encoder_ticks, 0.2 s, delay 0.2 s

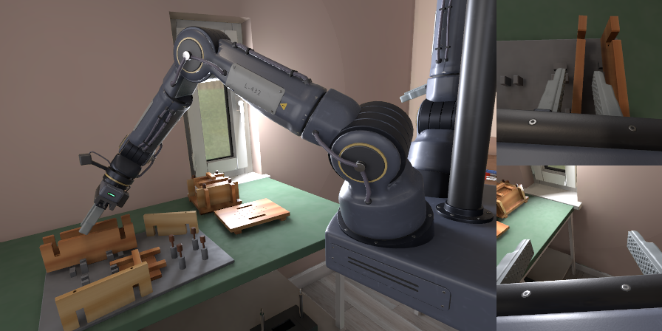R joints 89 -17 -8 128 62 91 40, 233 -409 344, 91 21 -36, 25 -96 8, 110. L joints 13 52 -16 68 118 -43 96, 593 553 109, 15 64 -75, 97 -24 0, 31. Torso joints 500. Base. Camera -144 626 376, 75 -61 -24, -64 -76 -8
3064,1859,1958,3499,2748,3080,2506,110,2199,2643,1862,2821,3396,1561,3139,31,500,0,0,2048

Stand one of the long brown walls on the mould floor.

3064,1859,1958,3499,2748,3080,2506,110,2205,2684,1849,2819,3375,1590,3182,31,500,0,0,2048
